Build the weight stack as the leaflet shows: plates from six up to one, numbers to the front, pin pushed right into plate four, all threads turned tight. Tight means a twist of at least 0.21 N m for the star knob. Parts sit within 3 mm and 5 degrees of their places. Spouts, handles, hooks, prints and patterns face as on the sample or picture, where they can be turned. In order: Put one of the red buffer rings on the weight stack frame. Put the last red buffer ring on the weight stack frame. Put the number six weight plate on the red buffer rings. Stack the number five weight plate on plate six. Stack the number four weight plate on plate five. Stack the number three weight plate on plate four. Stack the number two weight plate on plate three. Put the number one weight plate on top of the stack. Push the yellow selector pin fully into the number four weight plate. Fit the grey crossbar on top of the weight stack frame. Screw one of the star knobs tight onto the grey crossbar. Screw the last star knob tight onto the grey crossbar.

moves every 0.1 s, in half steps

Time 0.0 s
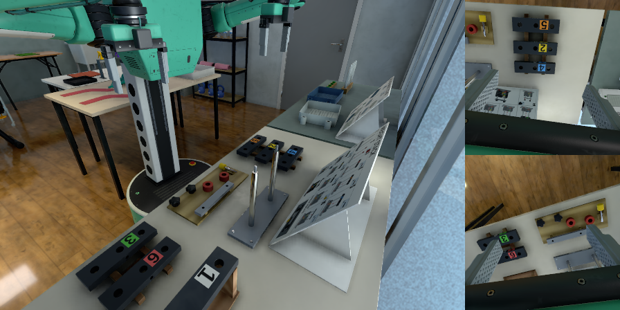C532 R451538386499600500566500575110e360496374 L537527445500600501566500575110e565482534

R499498502 L499498504
B503497499
B510489498
R500500500 L501500498 B519479496
B527469495
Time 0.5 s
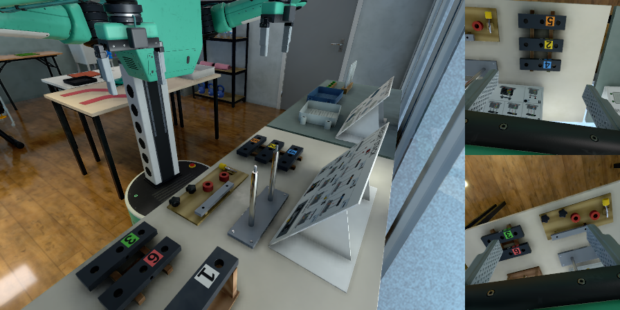C532 R450537380499600500567501574110e359496368 L537526440500600500566500575110e565482526

R498504493 B533462493
B538456492
B540455491
B539456492
B536459492
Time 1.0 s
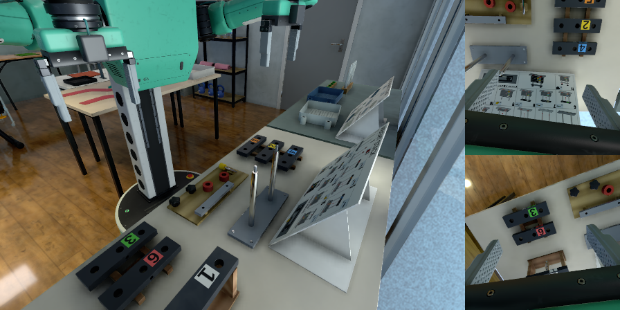C532 R445538344499600501569500572110e354496339 L533527400500600501569500573110e564482491

B531465493
B525472494
B516482497
B507492499
hold
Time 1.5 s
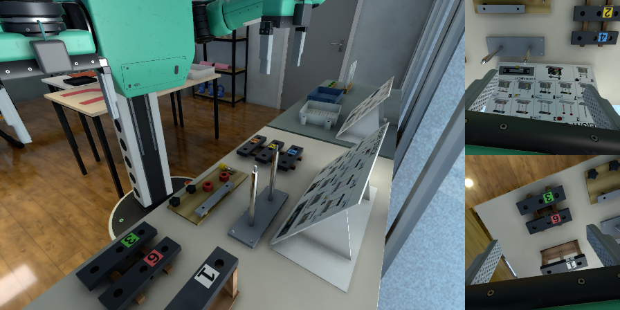C532 R443538330499600501570500571110e351496323 L532527385500600501570500572110e564482472

hold
hold
hold
hold
hold
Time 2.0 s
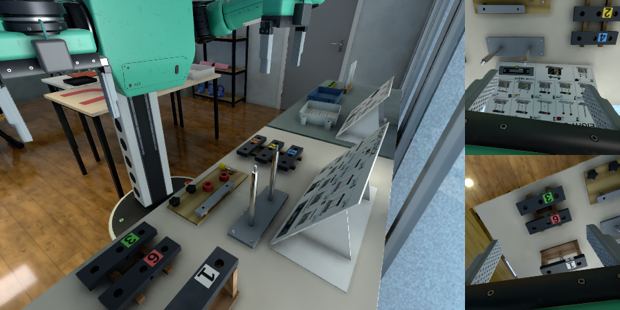C532 R443538330499600501570500571110e351496323 L532527385500600501570500572110e564482472

hold
R509510516503510503460 L490516509504490506460
R519528530510520508460 L477540511508480512460
R533548544517532513460 L465566515513468518460
R543560557520540516462 L456580520515458523460
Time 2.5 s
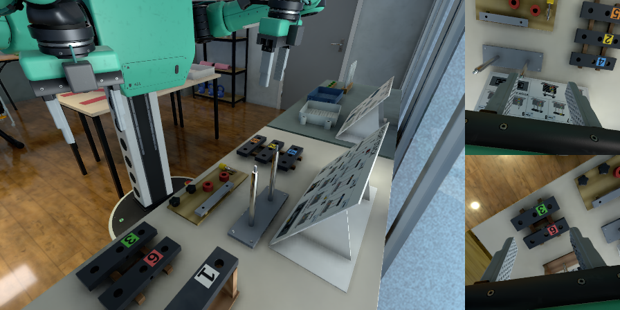C532 R448546337493599510582500557058e357496321 L526537387489599507555500583051e565487471

R548564567522544515500 L452588520516454527500
R549564569526546512500e561518484 L450588520512452530500e513560511
R550564568526548510500e554524488 L449590517510452531500
R551566568527548508500e547534490 L449592515507452533500
R551566568528548504500e539540493 L453590512505454534500
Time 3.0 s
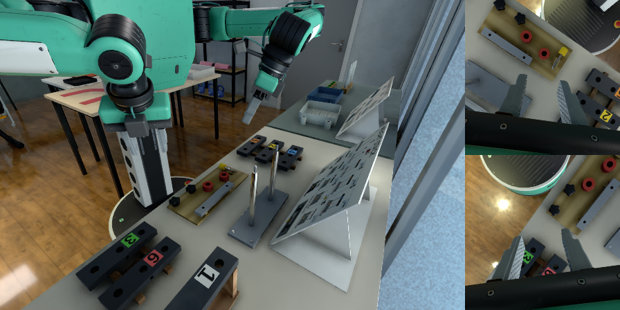C532 R462565355493593537599501517049e373502317 L512563391458591506513500599040e568504474

R554564567529548502500e532542495 L455590511502452535500
R557562566528548500500e529546498 L456590509498452533500e506550530
R558564567527548495500e523552500 L458592510494452532500e505584555
R557564564528548493500e515556501 L462586505491454531500
R558564562529548491500e516558504 L466584506491456529500
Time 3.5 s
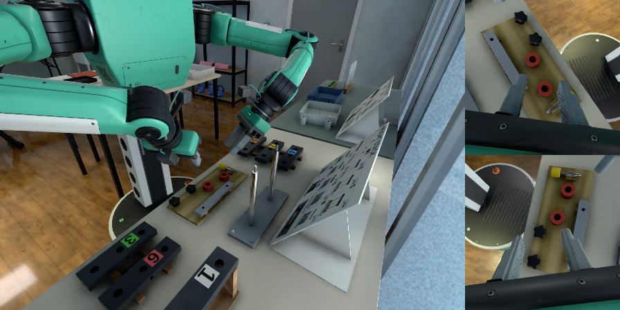C532 R476581371513581557597501476049e381515316 L502585393437575482473500596040e570526488

R557560558526546488500 L475560504492468521500
R553556552522542487500 L484540503493478512500
R540540541517532489500 L491518501495488507500
R526526527512522492500 L497506501
R512512513505512493500
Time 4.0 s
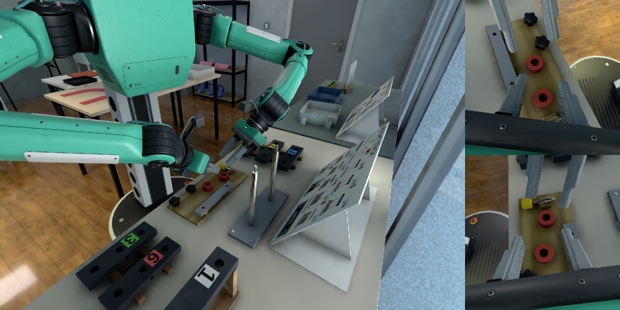C532 R488595383540567562583501445049e384528318 L498595394433567467456500590040e569535495

hold
hold
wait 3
R499496502
L497496501
hold
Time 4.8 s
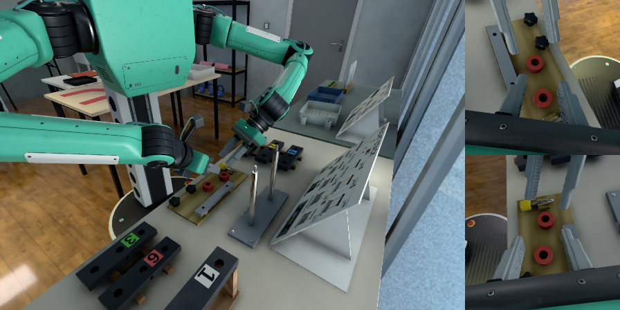C532 R488595384542567562583500444049e383528318 L498595394433567467456500590040e569535495

hold
hold
R496516505 L495516507
R492536505 L491536512
R491556507 L491556512
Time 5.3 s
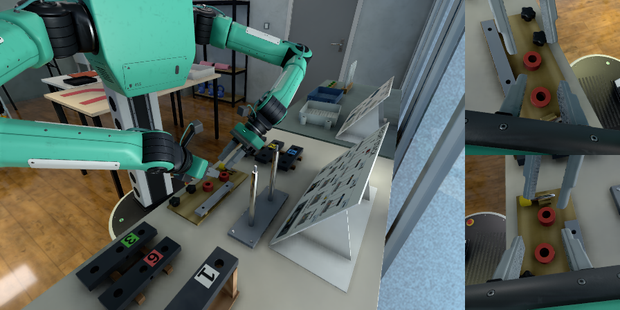C532 R487600384542567562583500444049e383530318 L497600395433567467456500590040e569537495

R493564506 L495564509
R497554503 L496554505
R497538501 L499538502
R497520501 L499520502
R499506502499502502476 L499506502501500498484
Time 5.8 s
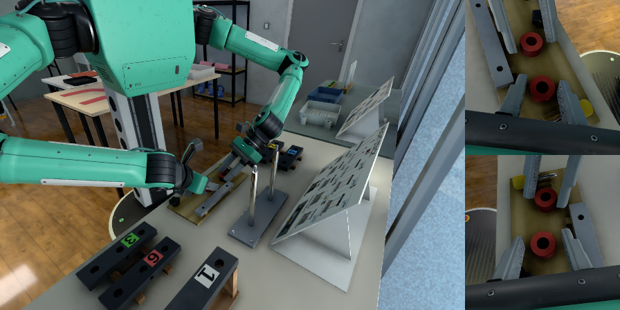C532 R487611385541567562583500444047e384537320 L496611396433567467456500590040e566544495

R500500500 L499500502
R500500500 L497500501
hold
hold
R499500502498500499493 L499500502500500500504
R499496502e504496500 L499496502
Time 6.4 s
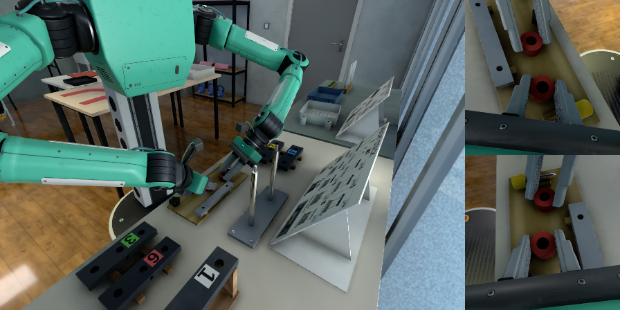C532 R487611385542567561583500444031e384537320 L496611396433567467456500590031e566544495

R499478502e503486497 L499478502
R502452501e498474493 L500452500498498499500
R510428491500510500500e493458489 L511426493498492499500
R521412478500520500500e492448488 L525408484500484500500
R532414467500528500500e493444489 L540404472499474502500
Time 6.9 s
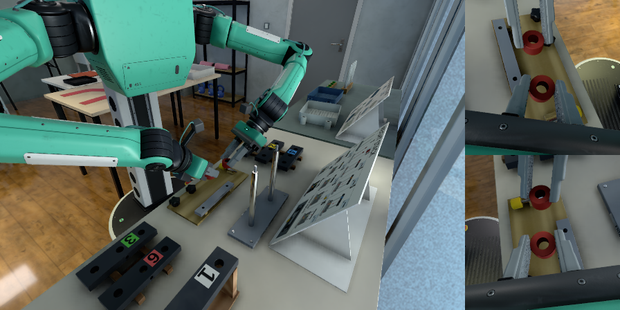C532 R490595381547568556576500436031e383528318 L500594393437567461448500585031e569536497

R540424462502534501500 L549408465499468502500
R541430458501536498500 L554408463500466500500
R539430457501536498500 L554408465500464500500e512438509
R539428457500538500500 L556410465498464499500e510436508
R539430459500538500500 L550418468498468499500e507444505
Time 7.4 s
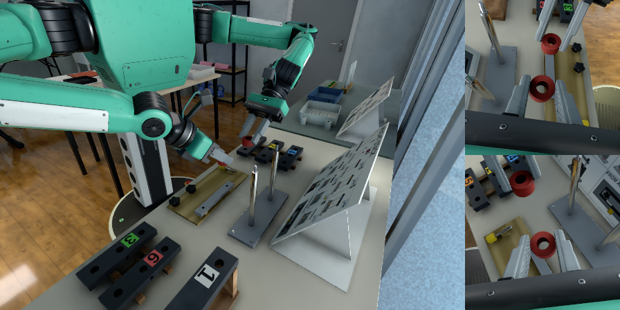C532 R502576369564567537550500414031e383514316 L515570383452567443423500564031e573520500

R539432459500536500500 L539436476500476500500
R536436460500534500500 L525458484500482500500
R529450468500528500500 L514480492
R518466481500518500500
R507482492500510500500
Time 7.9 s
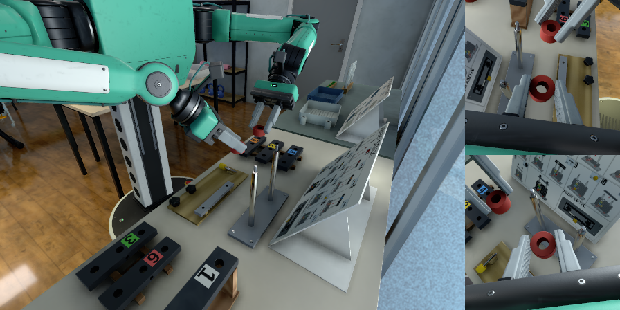C532 R509563360571567521528500404031e385507316 L520563379459567438417500556031e573513501

hold
hold
R497500501 L497498501
R501500498 L500498500
R510498485 L512498490
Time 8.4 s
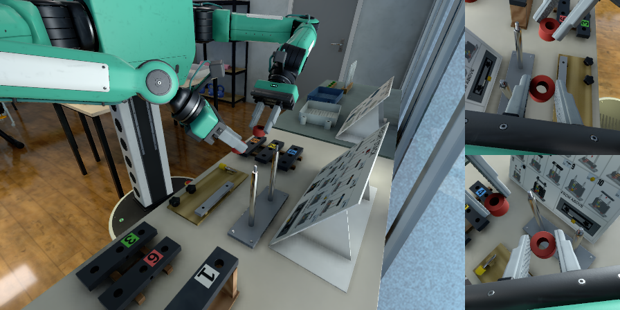C532 R510563359571567520527500404031e385507316 L521563379459567438417500556031e573513501

R521498472 L525498477
R532498459 L539498465
R536500454e525494501 L543500460
R527506461 L533506469
R515514476 L519516484
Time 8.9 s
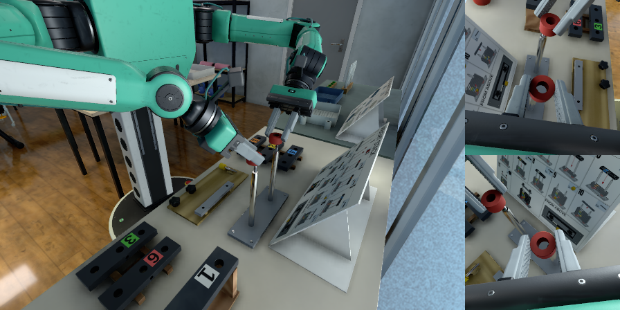C532 R517564349571568520527500404031e390506316 L530564371458567438417500556031e573516495

R506520489 L507520494
R501522498 L502520501
R499514502 L499514502
hold
hold
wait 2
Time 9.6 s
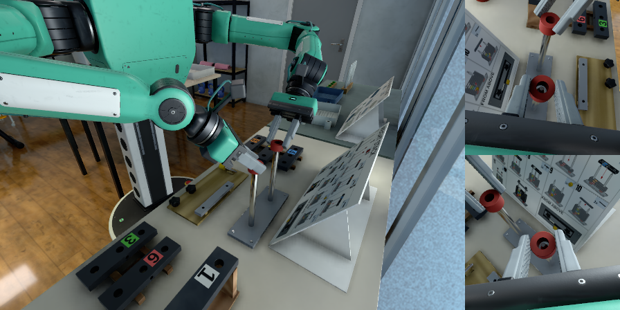C532 R518568348571567520527500404031e391509316 L531568370459567438417500556031e572518494

R499508502 L499508502502500501500
R497520501 L499520502
R497538501 L497538501
R499556502 L497554501
R499580502e518538503 L497578501e493538489
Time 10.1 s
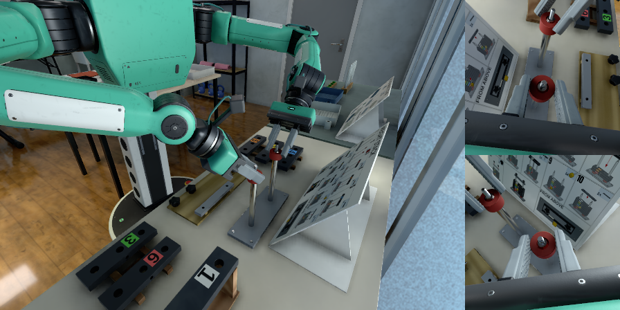C532 R518577348571568520527500404031e392513316 L531576370458567439417500556031e572523493

R499598502e521546506 L500598500e490550486
R499606502e521554508 L500608500e486560486
R497602501e522554510 L499604502e484560486
R497588501e520548510 L497590501
R498568499e518538509 L499570502
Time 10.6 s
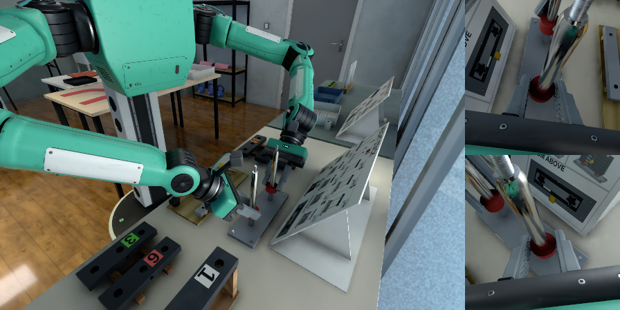C532 R518604348571567520527500404031e397526318 L531604370458567439417499556031e568537491

R499544502e512526507 L499544502
R497530501498500499500e513516505 L499528502
R497512501e506506502 L497512501
R499502502
hold
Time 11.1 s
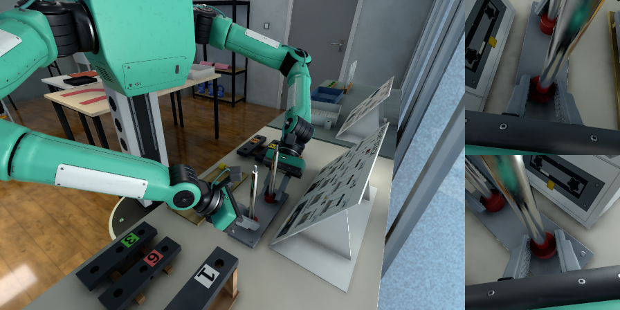C532 R518611348571567520528499404031e398530319 L531611370459567439417500556031e567541490

hold
R499498502500500500521 L500498500500500500521
hold
hold
R499496502 L497496501
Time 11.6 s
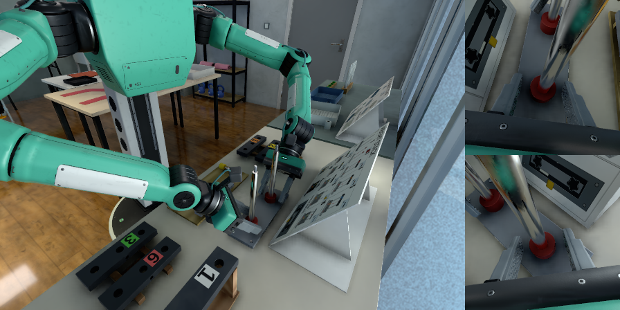C532 R518611348571567520528500404052e398530319 L531611369458567439417500556052e567541490

hold
R496494500 L500494504
R484484498 L509484516
R468470494500500500507 L517468530500500500507
R444458485498496506500 L520456554503500497500
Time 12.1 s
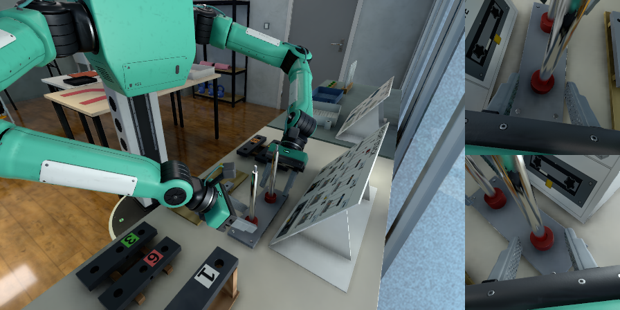C532 R513607346571568520528500404059e394528318 L533606374459567439417500556059e568539494

R426454477495490513500 L518454577511500493500
R413464463488478527500 L507466596522500487500
R406480454483466539500 L489484605531500480500
R402488447479460545500 L480492610534500477500
R399492443474458548500e493452497 L477494613537500475500
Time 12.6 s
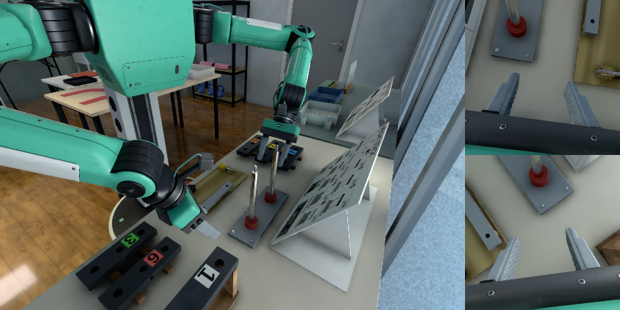C532 R489600334541588523552499415059e382514316 L533600401471586457417500555059e572522508

R398492441470458546500e501448498 L478496616537500475500e503452520
R402490438467460543500 L479496614537500475500e503456516
R404488437462460539500 L477492613539500476500
R410488439461462537500 L476492615539500476500
R433490451471472527500 L480492612536502477500
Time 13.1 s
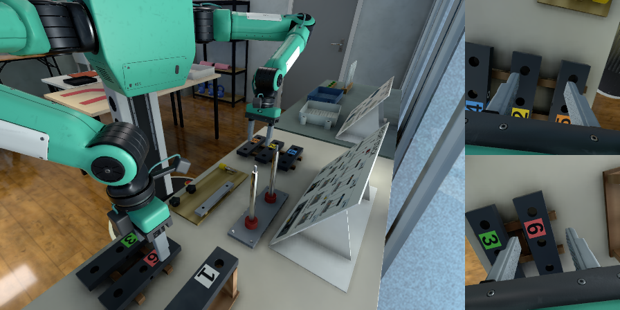C532 R464597318501600501579499439059e379502316 L527598431493599488417500555059e573512514

R457492467481482516500 L481492604534502478500
R478496483488490508500 L485494580528500483500e502486490
R493498497 L491496554519500488500e501488485
L494496528
L497498509
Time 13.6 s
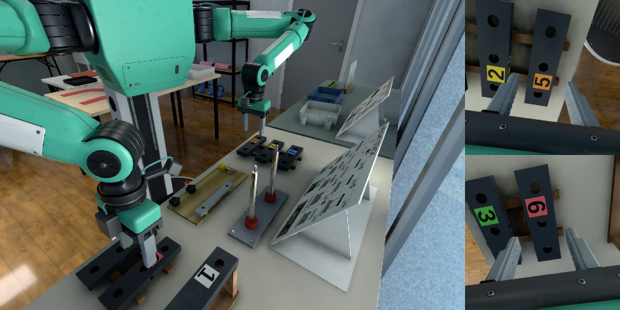C532 R460597315496600494583500444059e378501316 L525597447504600505417500556059e573508515

hold
hold
hold
R500514500
R498532499
R497548501e522520498
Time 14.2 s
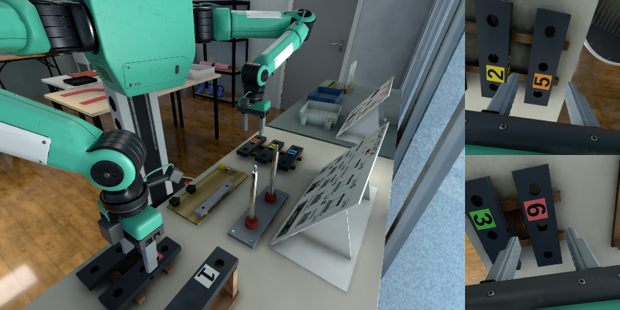C532 R460602315496600494583500444059e379502316 L525597447504600506417500556059e573508514

R499554502e522520498
R497548501
R497532501
R500514500
R500504500500500500473
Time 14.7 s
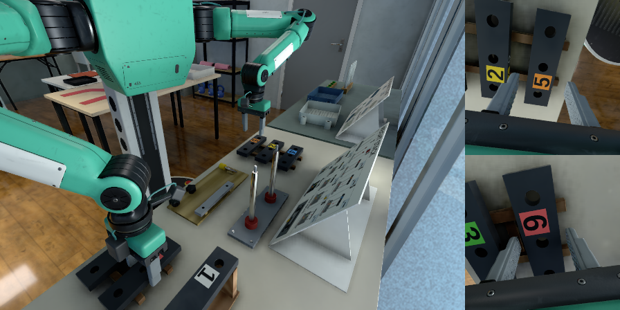C532 R460611314496600494583500444059e383506316 L525597447504600506417500556059e573508514

R499500502
R499500502
R499500502
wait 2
R499496502
R499478502
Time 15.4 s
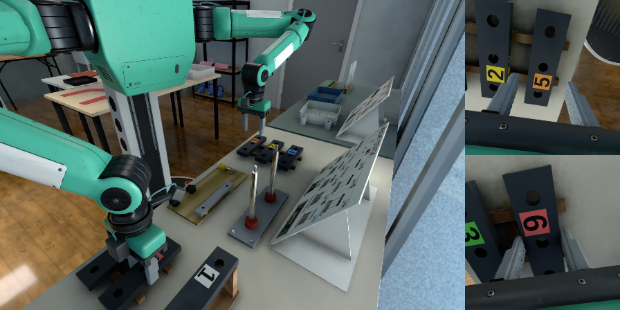C532 R459611315496600494583500444045e383507316 L525597447504600506417500556059e573508514

R502454505
R520422516
R538398531e518458503
R558402545e542460503
R570420554e563466504
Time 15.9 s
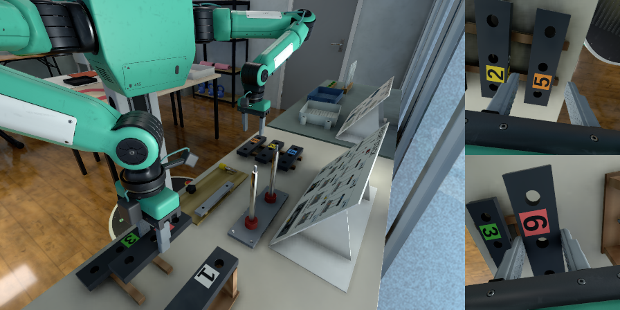C532 R468593321495600494583500444045e385499316 L525597447504600506417500556059e573509514

R575428558e574472506
R572430559e573470510
R570430558e572468514
R570430558e573470516
R572430559e574474519
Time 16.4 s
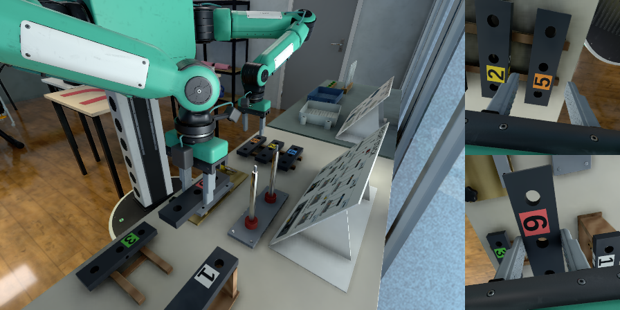C532 R488577337496600494582500443045e403491319 L525597447504600506417500556059e573509514

R571432556e574472523
R567434555e572476525
R563436553e567476527
R549448542e553480524
R531464526e536488518
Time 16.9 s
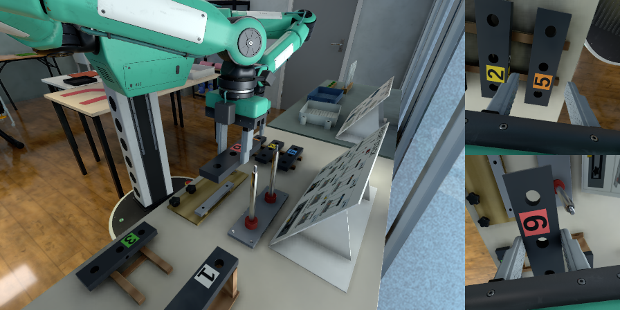C532 R505564349496600494583500444045e420485325 L525597447504600506417500556059e573509514

R513478511e520494510
R501486503e507500503
Re504500501
hold
R500490504
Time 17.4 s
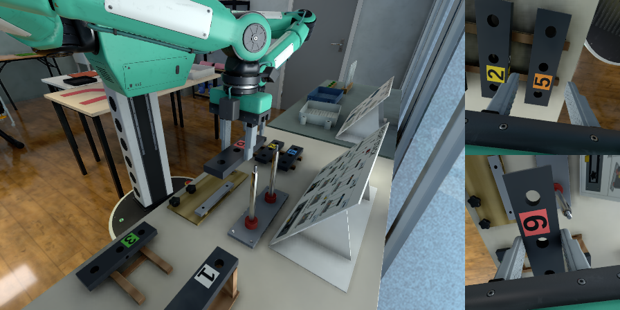C532 R506563350496600494583500444045e422484326 L525597447504600506417500556059e573509514

R517490511
R537490520
R553492528
R560494533498498499500
R555498531
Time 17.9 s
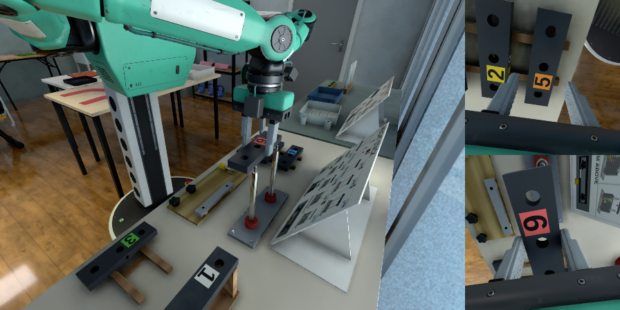C532 R519564356496600493583500444045e434486331 L525597447504600506417500556059e573509514

R544504525500500500500
R523518513
R505530504e519520507
R496536499e510522502
R496540500e512524502
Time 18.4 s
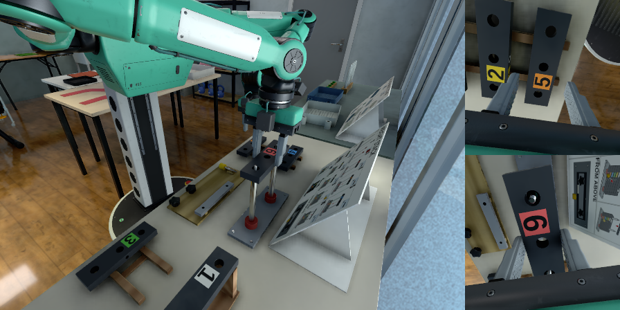C532 R524574358496600494583500444045e441491334 L525597447504600506417500556059e573508514

R496558500501500503500e516536504
R496578500503500503500e523552506 L497500501
R497594501502500505500e521562508 L497514501
R497594501502500505500 L497530501
R496580500 L496548500
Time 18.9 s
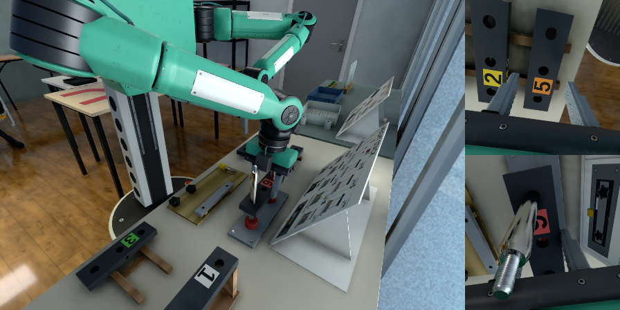C532 R524599358492600496583505444045e446505336 L525602447504600506417500556059e573510513

R496560500502500501500 L496558500
R497534501 L497546501
R497516501 L497530501501500498500
R497500501 L497514501
L497502501500500500500
